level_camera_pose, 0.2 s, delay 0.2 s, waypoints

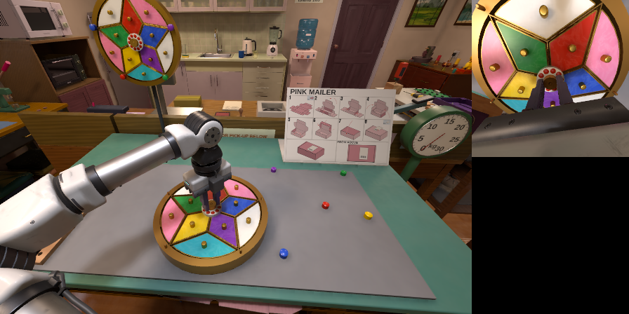R -68 408 363, 0 100 0, 76 0 65, 24. Base. Head 4 35. Camera 1342, 0 57 82, 100 0 0
R483602341500600500576500565024 B500500500 E500500

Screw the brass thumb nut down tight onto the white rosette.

R483602341500600500598500482021 E496502
